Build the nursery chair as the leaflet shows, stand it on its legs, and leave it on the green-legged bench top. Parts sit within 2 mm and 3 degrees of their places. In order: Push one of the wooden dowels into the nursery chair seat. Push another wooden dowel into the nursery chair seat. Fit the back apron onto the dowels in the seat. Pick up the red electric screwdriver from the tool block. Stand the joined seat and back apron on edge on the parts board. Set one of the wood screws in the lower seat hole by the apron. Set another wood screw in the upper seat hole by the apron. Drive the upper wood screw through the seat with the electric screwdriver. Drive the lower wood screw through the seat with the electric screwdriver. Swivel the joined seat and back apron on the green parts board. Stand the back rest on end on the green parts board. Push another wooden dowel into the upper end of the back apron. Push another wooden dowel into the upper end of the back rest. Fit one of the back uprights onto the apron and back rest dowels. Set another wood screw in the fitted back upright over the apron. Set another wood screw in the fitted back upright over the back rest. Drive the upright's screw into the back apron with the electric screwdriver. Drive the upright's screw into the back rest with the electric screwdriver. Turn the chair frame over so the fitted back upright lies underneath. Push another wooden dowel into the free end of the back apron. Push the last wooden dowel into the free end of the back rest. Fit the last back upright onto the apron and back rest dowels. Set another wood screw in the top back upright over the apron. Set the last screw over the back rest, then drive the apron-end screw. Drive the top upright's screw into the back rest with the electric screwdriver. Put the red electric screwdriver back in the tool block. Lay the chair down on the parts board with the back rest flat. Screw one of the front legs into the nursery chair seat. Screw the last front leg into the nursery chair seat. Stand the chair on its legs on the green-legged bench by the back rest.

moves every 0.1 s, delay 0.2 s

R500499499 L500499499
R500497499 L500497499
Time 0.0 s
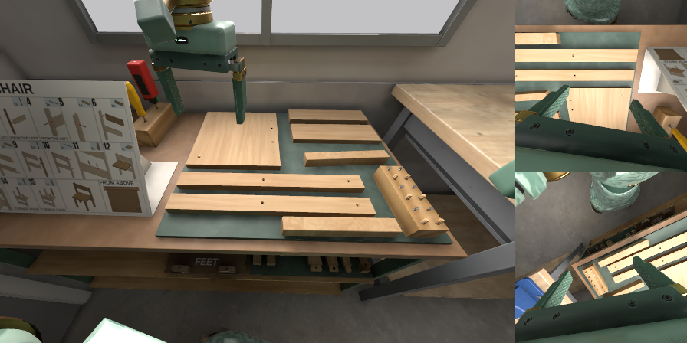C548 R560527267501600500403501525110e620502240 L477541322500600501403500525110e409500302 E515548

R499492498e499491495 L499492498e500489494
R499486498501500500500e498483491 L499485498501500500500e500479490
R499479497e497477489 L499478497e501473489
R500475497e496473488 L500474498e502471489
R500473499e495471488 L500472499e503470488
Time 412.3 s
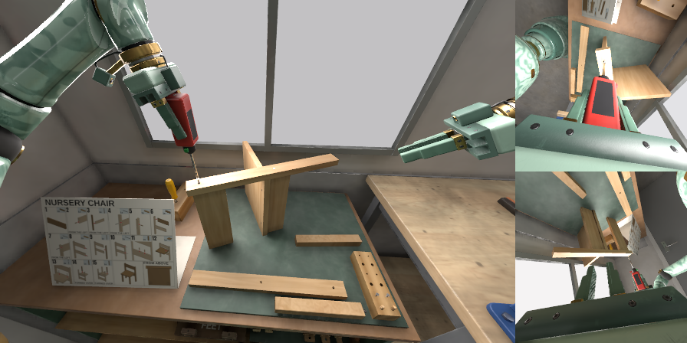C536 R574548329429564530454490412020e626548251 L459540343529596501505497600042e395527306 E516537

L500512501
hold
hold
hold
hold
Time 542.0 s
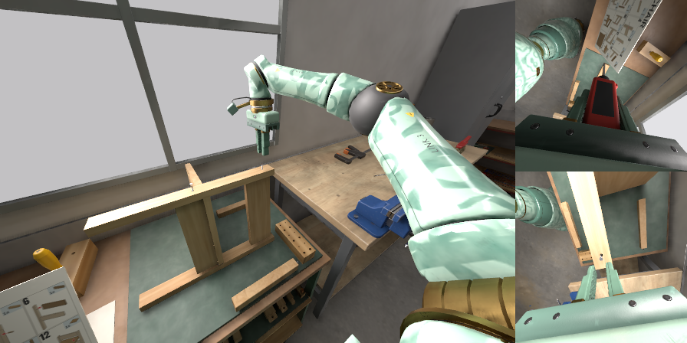C532 R504562376506600493448510585018e555518333 L388535277520596520431499573042e374524207 E469532

B511493443
B512492434
B512492428
B513491424
B514491422
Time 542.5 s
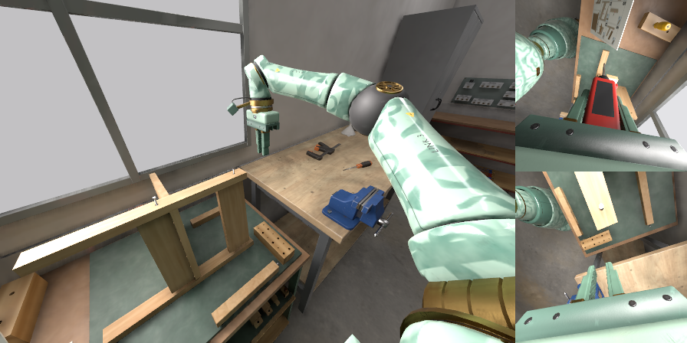C532 R504563376506600493448510585018e555518333 L388535277520596520432499573042e374524207 E469532

B514491422
B513491425
B512492431
B511493440
B509495450
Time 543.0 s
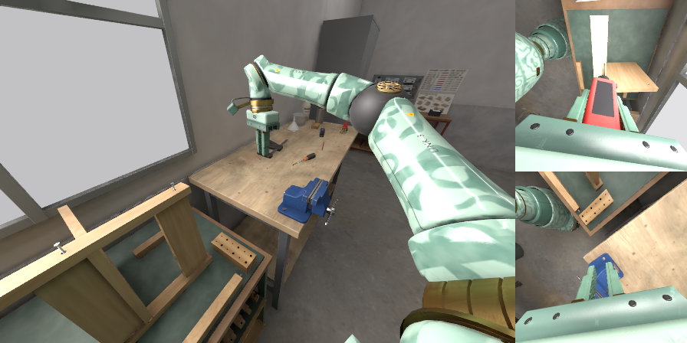C532 R504563376506600493448510585018e555518333 L388535277520596520432499573042e374524207 E469532

B507496462
B504497475
B502498489
hold
hold
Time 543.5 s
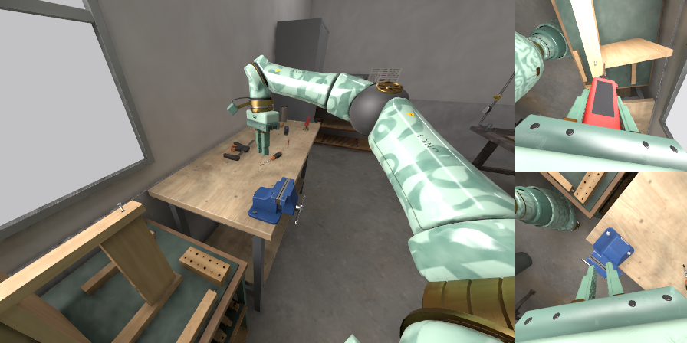C532 R504563376506600492448510585018e555518333 L388535277520596520432499573042e374524207 E469532

hold
hold
hold
R501499499
hold
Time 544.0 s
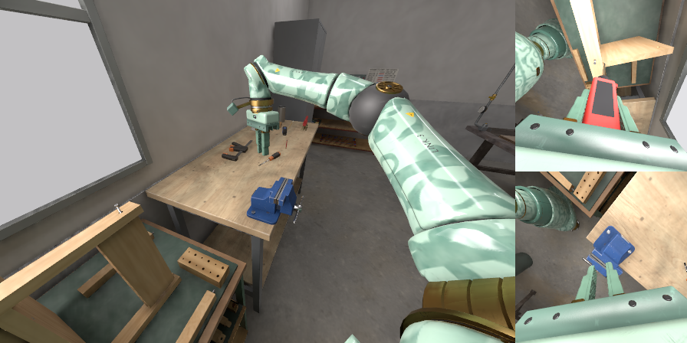C532 R504562376506600493448510585018e555518333 L388535277520596520432499573042e374524207 E469532

hold
hold
E501500
E514501
E539504
E572507
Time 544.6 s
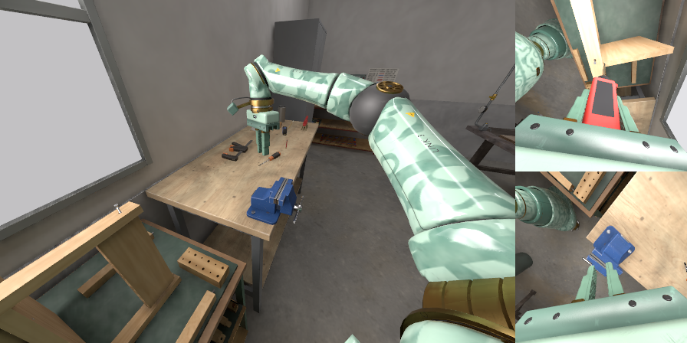C532 R504562376506600493449510585018e555518333 L389535277520596520432499573042e374524207 E469532

E605511
E632514
E648515
E653516
E645515
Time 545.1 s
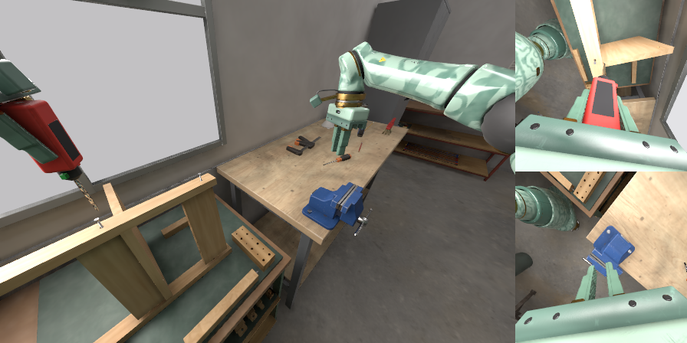C534 R569561359502600491492510599018e596517298 L422534322527596509471499596042e378523266 E495535

E626513
E596510
E559506
hold
hold
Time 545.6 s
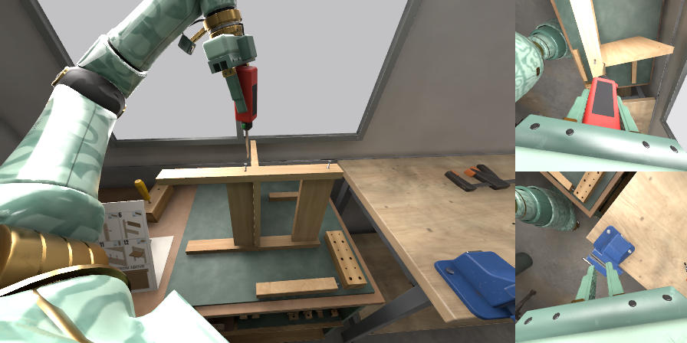C538 R636560287496600491556510582018e618515223 L498532351527596490538499593042e428521335 E534539

hold
hold
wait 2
L498487495496504499500
L496479491492508499500
L496490490493508499500
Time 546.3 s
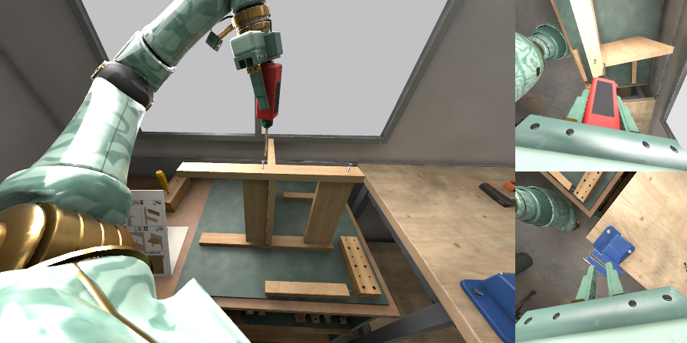C539 R639560278495600491561510579018e618515215 L506532351526596488544499590042e435521340 E538539

L498507492496505499500
L498512496
L499506499
L499501499
hold
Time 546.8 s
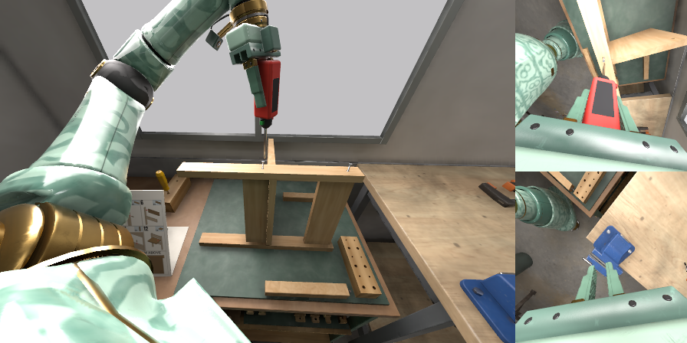C539 R639560278495600491561510579018e618515215 L505531347526594477552506585042e435521340 E538539

hold
hold
L498497500499500501500
L496495500
L497497499
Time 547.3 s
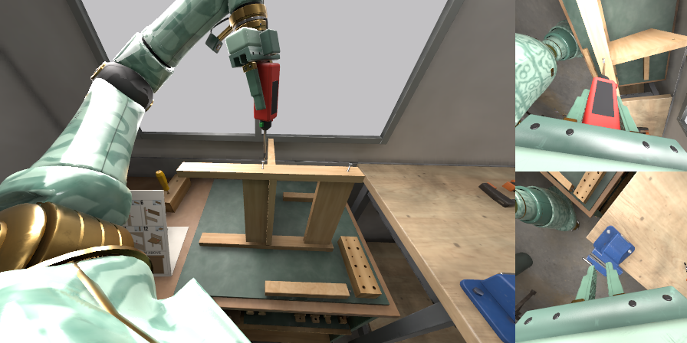C539 R639560278495600492561510579018e618515215 L505532347526594477552506585042e435521340 E538539

L499501498
L501503498
L502503498
hold
hold
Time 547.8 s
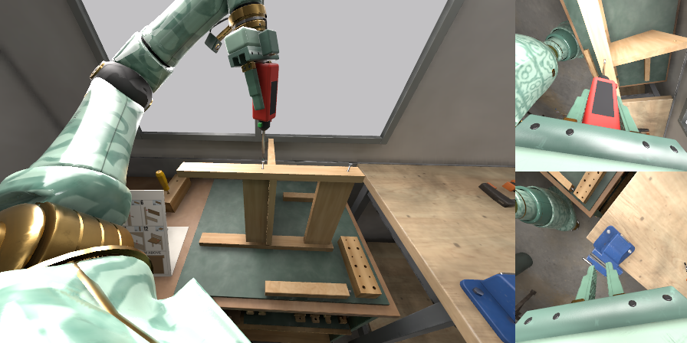C539 R639560278495600492561510579018e618515215 L504532347525594476552507585042e435521340 E538539

hold
L499501499
L499503499
L499505499
L500506499
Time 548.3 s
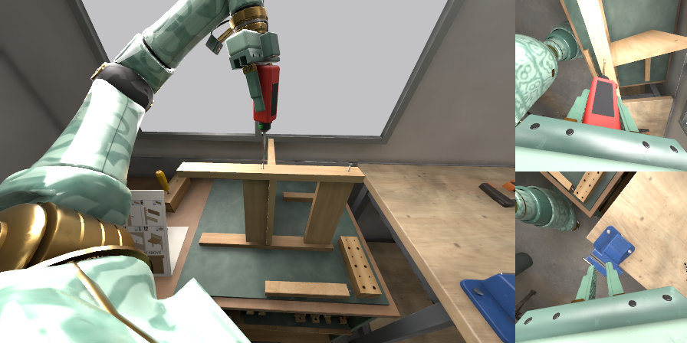C539 R639560278495600492561510579018e618515215 L504533347525594476552507585042e435522340 E538539

L500509500
L500510500
L500511500
hold
L500510500
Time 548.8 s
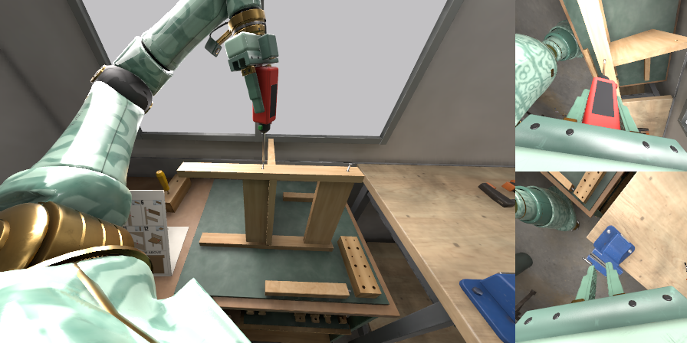C539 R639560279495600492561509579018e618515216 L504533347526594477552506585042e434523340 E538539

hold
hold
L501511500
L501511500499501501500
L501512500
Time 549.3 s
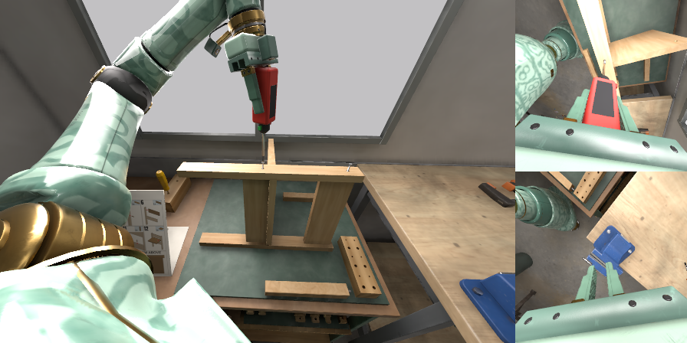C539 R639560278495600492561509579018e618515215 L504533347526594477552506585042e434523340 E538539

hold
L500512500
hold
hold
L501511499
